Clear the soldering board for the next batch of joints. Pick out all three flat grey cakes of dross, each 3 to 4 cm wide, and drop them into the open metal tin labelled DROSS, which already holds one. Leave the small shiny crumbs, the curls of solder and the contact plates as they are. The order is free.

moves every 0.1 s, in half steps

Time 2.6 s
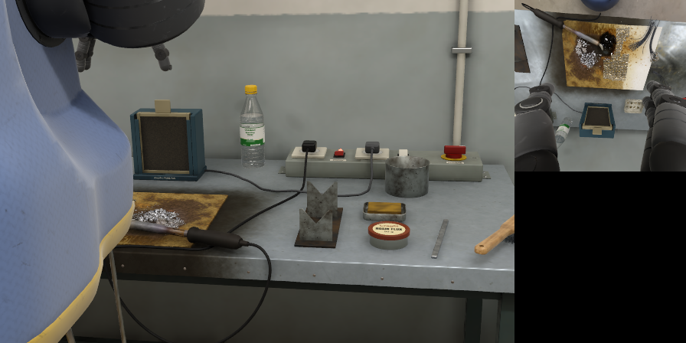C517 R432556636499600500402499519152t500408677i515590678m485590678e512439567

R498498498
hold
R496498497
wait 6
R498500498t500501500i500499500m500499500
R501508492500494500500t500509500i500491500m500491500
R506520487500488500500t500512500i500488500m500488500
R512532480500478500500t500511500i500489500m500489500
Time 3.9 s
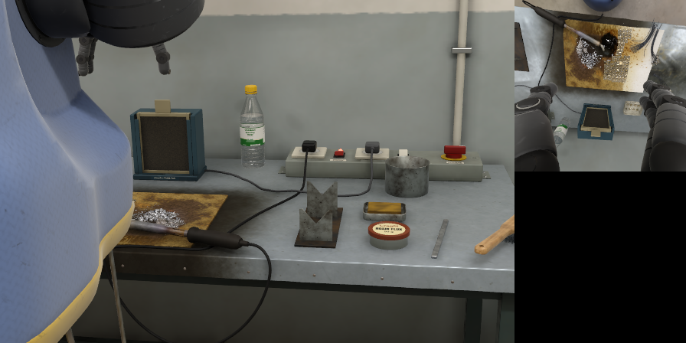C517 R433558635499600500401499516149t500413677i515585679m485585679e514440567

R516540476500468500500t500509499i500490499m500490499
R516542474500456500500t500507500i500489500m500489500
R516542474500444500500t500506500i500489500m500489500e511504498
R515544472500434498500t500506500i500489500m500489500e507500497
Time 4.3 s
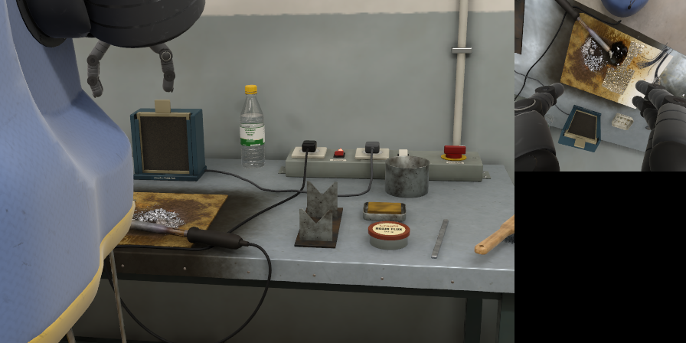C517 R437568630499600500401499487123t500425677i515571678m485571678e517442567

R515544472500426498500t500507500i500489500m500489500e504500499
R516544474500422500500t500507500i500489500m500489500e506502499
R516544474500422500500t500508500i500489500m500489500e506502499
R517544472500422500500t500508500i500488500m500489500e504504499
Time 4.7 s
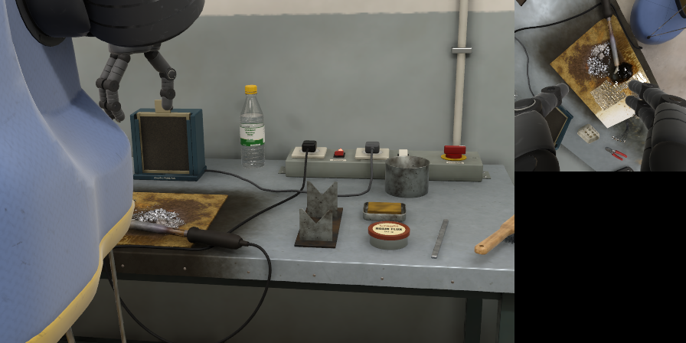C517 R441578625500600500424500436102t500433677i515558678m485558678e518441566

R517542472498422500500t500509500i500488497m500488497e502504500
R516542474498422500500t500509500i500488492m500488492e519528507
R514544476500422500500t500509499i500488485m500488486e527538509
R516548474500422500500t500509500i500488485m500488485e535550510
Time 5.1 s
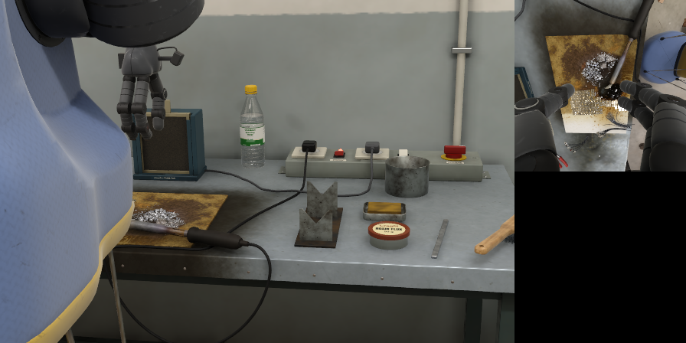C517 R446590619500600500481500402073t500445677i515540671m485540671e521445567

R515546474500422500500t500511494i500490489m500489489e529546509
R514546476500422500500t500512489i500490495m500490495e523540508
R512546478500422500500t500512485i500492499m500491499e527548509
R512546480500422500500t500512487i500495500m500494500
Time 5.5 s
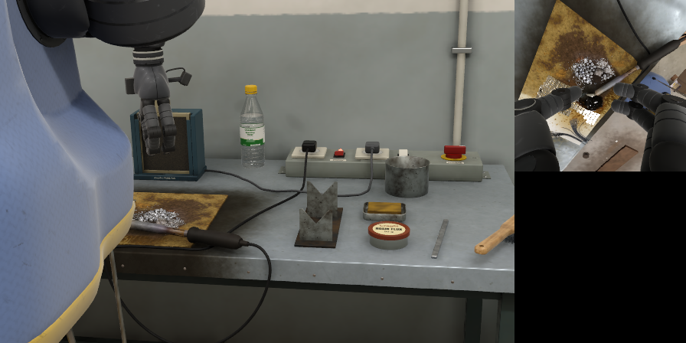C517 R449601614500600500540500408046t500460667i515528660m485528660e527454568

R512548480500422500500t500510492i500497500
R509548481500426500500t500508497e519546509
R509548481500434500500t500506499e521554510
R511552484500444500500t500505500e517550509
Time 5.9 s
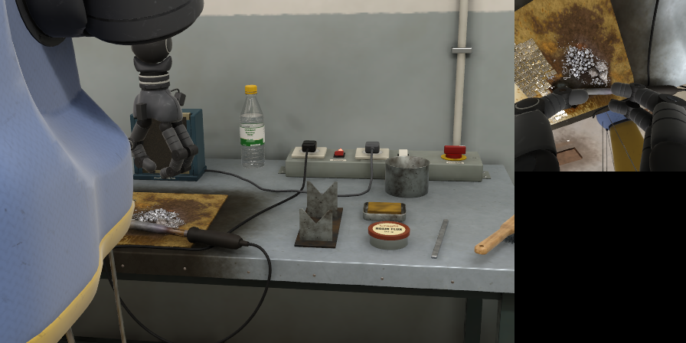C517 R452612610500600500583500444032t500471659i515525660m485525660e530462570

R509550485500456500500e523562508
R506544489500468500500e523558506
R504540490500478500500e509540508
R499530492e501524506
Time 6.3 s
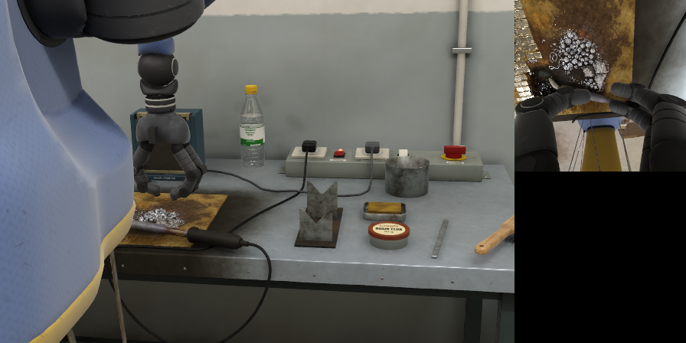C517 R454623608500600500595500468029t500474659i515525660m485525660e533472572

R499520494
R501510496
hold
hold
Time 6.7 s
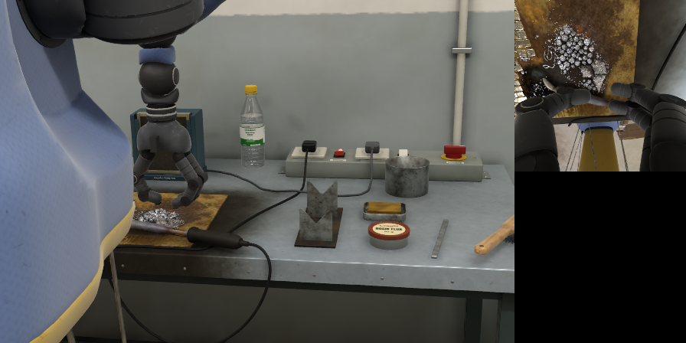C517 R455626607500600500595500469029t500474659i515525660m485525660e533474572

hold
R496496497500498500500
R498500498
R500516500
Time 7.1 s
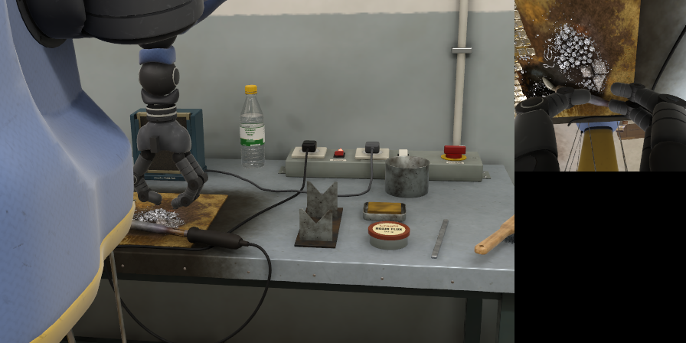C517 R455626607500600500595500469029t500474659i515525660m485525660e533474572

R500532502502502500500e513548504
R500538502e520568503
R502538500e511556504
R500530500e503538505
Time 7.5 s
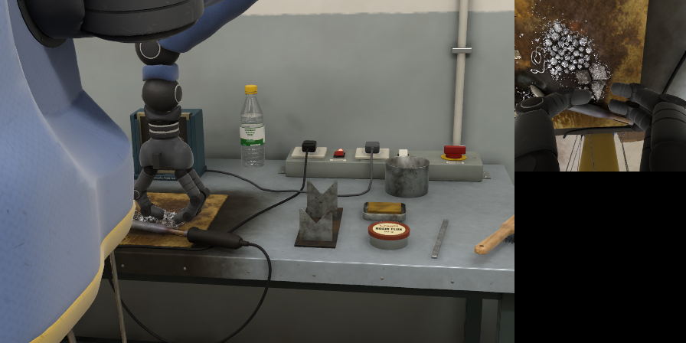C517 R455636608500600500595500468029t500474659i515525660m485525660e535485573

R498520498
R496512497
R498506500
R504500499e507514497
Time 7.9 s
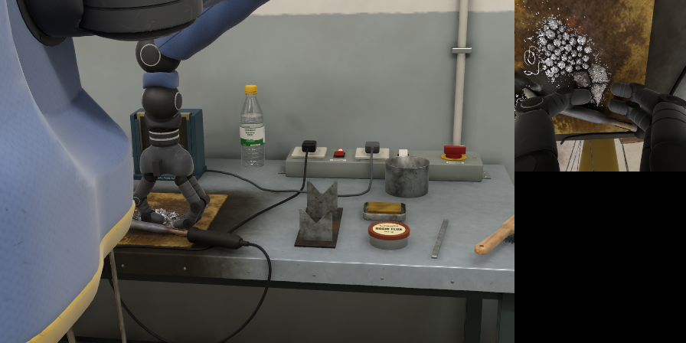C517 R455638608500600500595500468029t500474659i515525660m485525660e535488574

R511498498500496500500e522522490
R517498497500486500500e531526485
R523498496500476500500e529516485
R527498496500470500500
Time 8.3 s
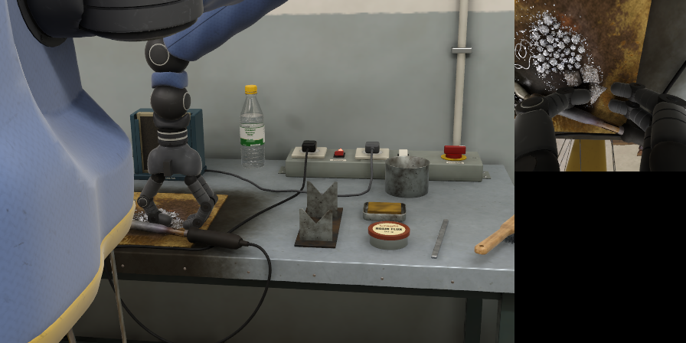C517 R459638607500600500598500478029t500474659i515525660m485525660e541491571

R529498497500466498500
R529496497500468498500e525508484
R529496497500472500500e536526478
R525498496500482500500e534522479
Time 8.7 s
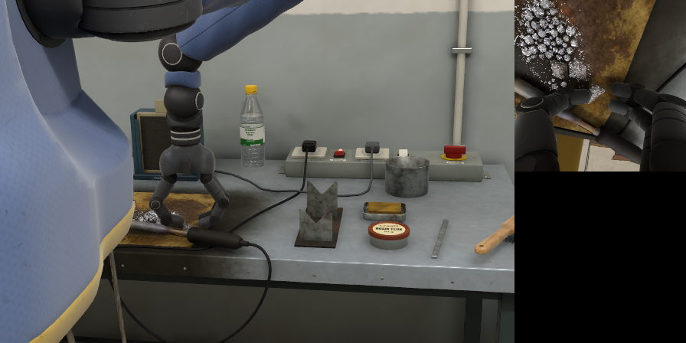C517 R467638607500600500600500504029t500474659i515525660m485525660e547493568

R521498497500498500500
R505496497500532500500
R494494497500566500500
R490494496500584500500
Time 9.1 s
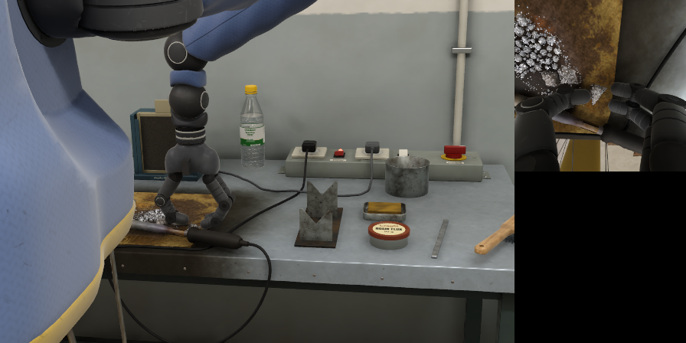C517 R468638606500600500598500480028t500474659i515525660m485525660e550496565

R491494494500582500500e502524498
R493494495500552498500
hold
R496496499500502500500
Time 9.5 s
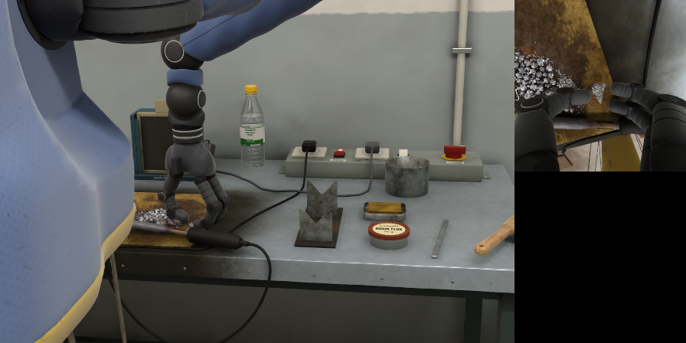C517 R467637606500600500582500443028t500474659i515525660m485525660e551498565

hold
hold
R498498498
hold
R496496497
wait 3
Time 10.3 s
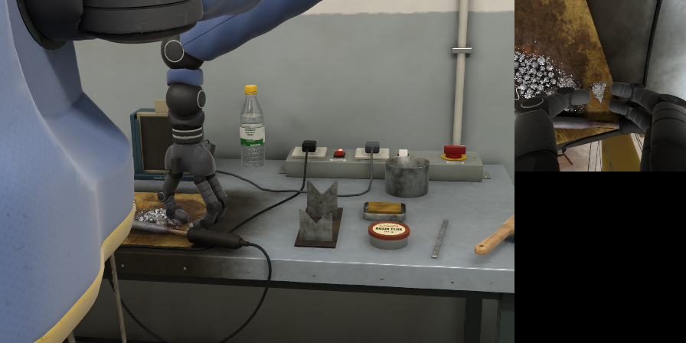C517 R467637606500600500582500443028t500474659i515525660m485525660e551498565

R496500499500526500500
R492504501500548500500
R494508501500536500500
R496508501
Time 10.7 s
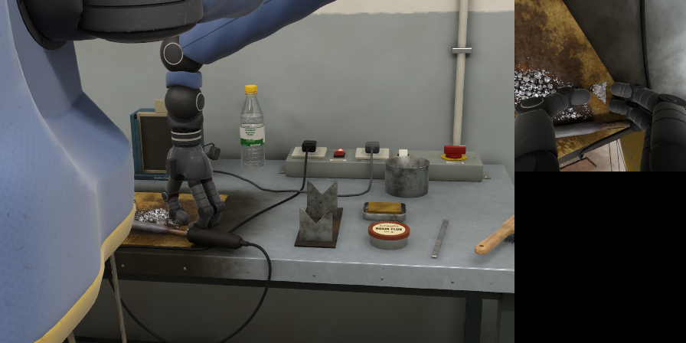C517 R466639606500600500567500425028t500474659i515525660m485525660e551501565

R498508500
R498510498t500503500i500496500m500495500
Rt500504500i500495500
hold
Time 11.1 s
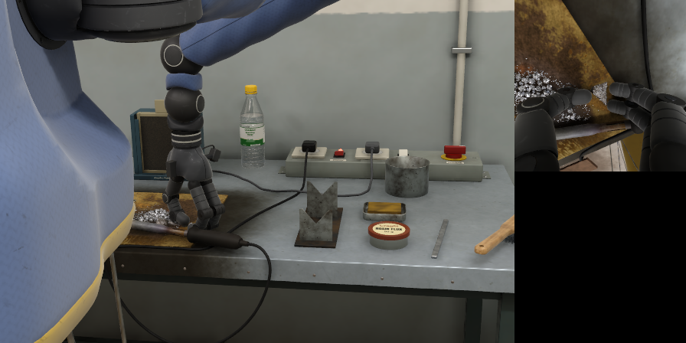C517 R466640606500600500567500425023t500476658i515522660m485522660e551502565

Rt500503500i500495500m500495500
Rt500503500i500495500m500495500
hold
Rt500499500i500500501m500500501
Rt500500499i500499499m500499499
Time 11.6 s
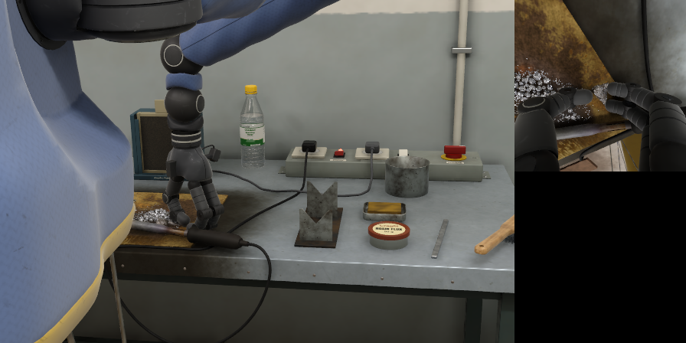C517 R466640606500600500567500425020t500477659i515519660m485519660e551502565

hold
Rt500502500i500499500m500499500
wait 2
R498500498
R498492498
